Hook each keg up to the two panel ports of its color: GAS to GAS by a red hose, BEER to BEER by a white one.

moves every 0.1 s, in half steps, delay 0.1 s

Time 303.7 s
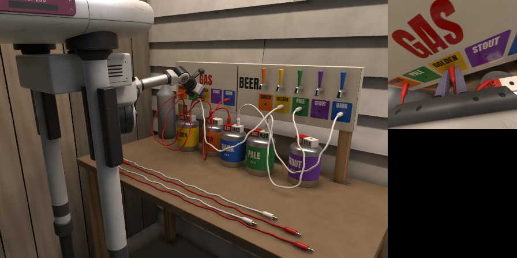C516 R509567636545554571573524436014e412549540

R499500496500500500500
hold
hold
R497500495500500500514
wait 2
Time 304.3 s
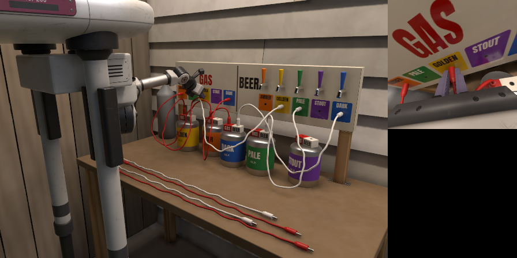C516 R509567636545554571573524436014e412549540

R496500497
hold
hold
R496492489
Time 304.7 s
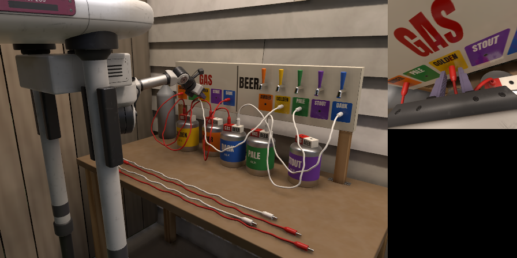C516 R508567635545554571573524436028e411549540

R485476471
R480462445498508500500
R484456415496522497500
R497462387494540497500
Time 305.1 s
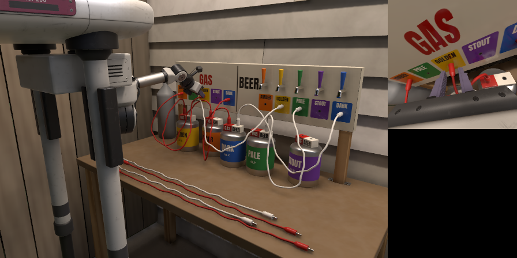C516 R506563629546554570572524434028e406547538

R515474370491554494500
R526488364489562494500
R531496361489564494500
R535504362491560496500
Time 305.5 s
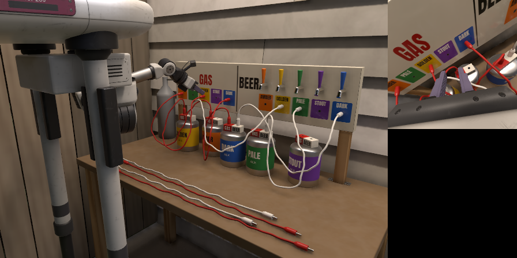C516 R508557604568555548546518413028e394549531

R537514362493554497500
R538522365492548498500
R539528369492544498500
R541532369492540498500
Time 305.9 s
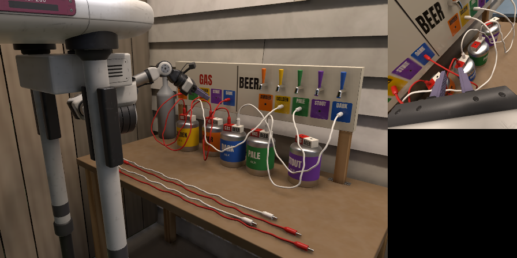C516 R514559575582556516510513401028e391558529

R541538371492536500500
R541540373494534501500
R538540377496534501500
R538542377496532501500
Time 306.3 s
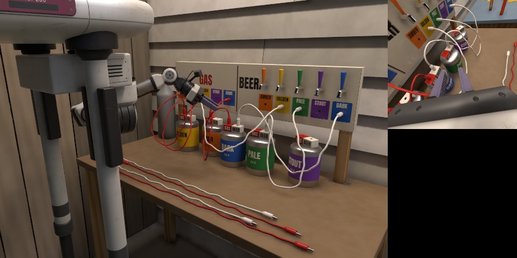C516 R523567548583556491484508402028e394566530

R539544379496530501500
R539546379496528501500
R539546381496528501500
R539546383495528503500
